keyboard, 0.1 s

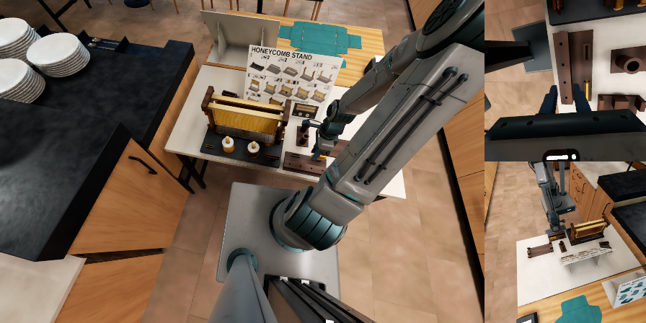R 303 680 337, -6 98 -19, 22 20 96, 28. Base. Head 8 66. Camera 1600, 0 91 41, 100 0 0

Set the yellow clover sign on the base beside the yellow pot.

> d12 f4 w6 i3 l1
